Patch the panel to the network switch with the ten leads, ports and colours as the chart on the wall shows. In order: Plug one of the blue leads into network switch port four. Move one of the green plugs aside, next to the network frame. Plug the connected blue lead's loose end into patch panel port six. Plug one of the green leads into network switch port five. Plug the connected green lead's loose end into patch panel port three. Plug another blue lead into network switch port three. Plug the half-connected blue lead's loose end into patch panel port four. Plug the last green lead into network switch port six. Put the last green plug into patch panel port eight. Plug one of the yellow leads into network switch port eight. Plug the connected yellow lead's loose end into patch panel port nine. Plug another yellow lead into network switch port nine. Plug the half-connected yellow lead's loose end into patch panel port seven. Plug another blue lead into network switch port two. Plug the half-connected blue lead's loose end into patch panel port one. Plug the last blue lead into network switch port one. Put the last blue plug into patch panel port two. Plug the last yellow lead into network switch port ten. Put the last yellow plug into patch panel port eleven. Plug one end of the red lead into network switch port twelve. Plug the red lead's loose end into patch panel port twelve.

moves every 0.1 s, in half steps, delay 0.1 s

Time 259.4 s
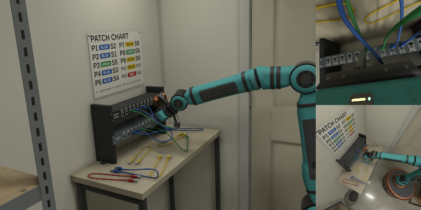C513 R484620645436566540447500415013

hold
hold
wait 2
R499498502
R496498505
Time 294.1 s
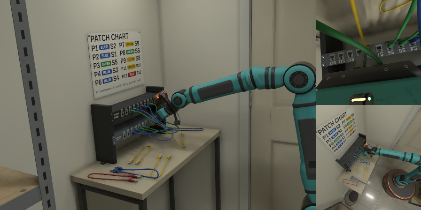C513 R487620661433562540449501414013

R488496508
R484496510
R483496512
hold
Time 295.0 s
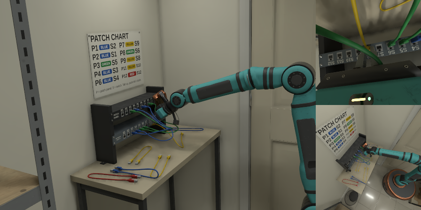C513 R485620662433562540449501414013

R505496498
R505496498
hold
hold
R505496498498500499510
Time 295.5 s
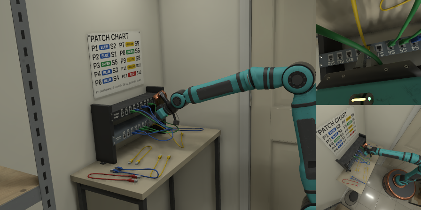C513 R485620662432562540449500414013

hold
hold
hold
R505488498
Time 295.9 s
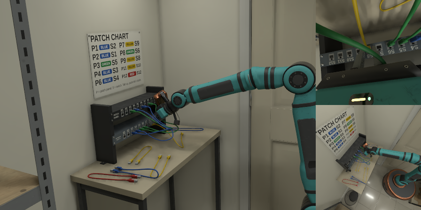C513 R486620661432562540449500414023

R514468493
R532454506
R557452534
R580462565499506497500
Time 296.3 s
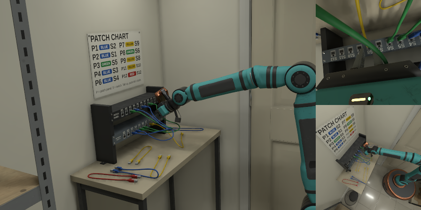C513 R490615662432562540449500414023

R600472585497516497500
R602484581496530494500
R591494556493544491500
R578500532493554491500
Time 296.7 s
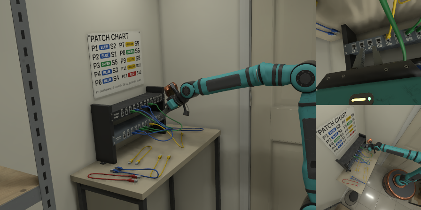C513 R504612674439565546439499421023

R570502517491566489500
R574504511488578489500
R579506510486588489500
R584506507483594490500
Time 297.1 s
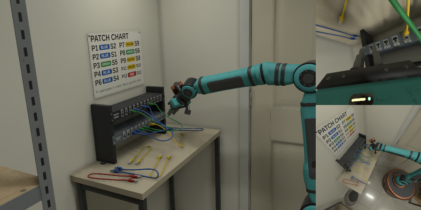C513 R516613677463572560414499449023

R588508506482598492500
R587508505481600492500
R587508503480600495500
R585508504480598497500
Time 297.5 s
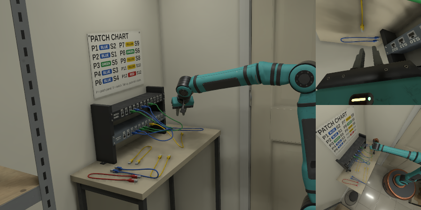C513 R529615678498579561400499498023

R576508503482588500500
R563504500485572503500
R544504499490550501500
R527500498494530500500
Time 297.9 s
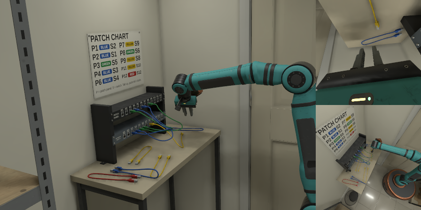C513 R539616678520584550408499539023

hold
hold
hold
hold
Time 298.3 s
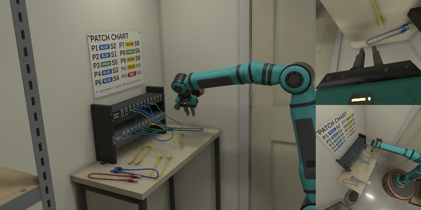C513 R541617678524585548411500545023

E502500
E519500
E548500
E582500
E608500
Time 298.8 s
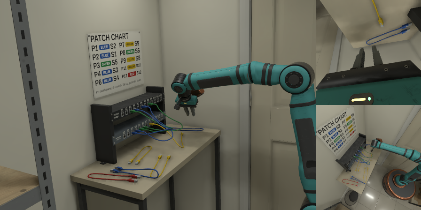C513 R541617678524585548411500545023

E620500
E614500
E590500
E555500
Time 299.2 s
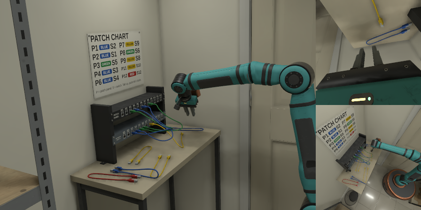C513 R541617678524585548411500545023

hold
hold
hold
hold
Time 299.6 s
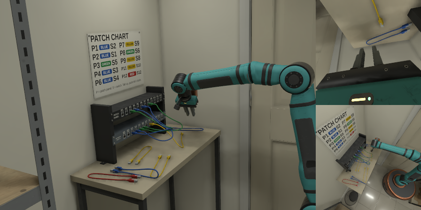C513 R541617678524585548411500545023

hold
hold
R487522506504488509497
R471550514511474517497
R452586525518456529500
